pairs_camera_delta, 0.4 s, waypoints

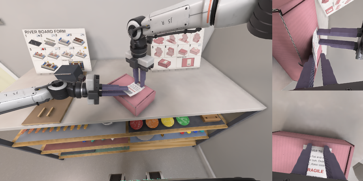R 19 -42 504, 4 66 75, 72 50 -48, 32. L -54 0 447, 93 1 38, 23 -82 -53, 16. Base. Camera 420, 0 -70 -72

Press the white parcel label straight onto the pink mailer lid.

R: position x=+1 y=+5 z=+5 rotation rx=+0.0 ry=+0.3 rz=-0.1 grip=-1 | L: position x=-2 y=+0 z=-1 rotation rx=+0.0 ry=+0.0 rz=+0.2 | base forward=+0 left=+0 turn_left=+0.0
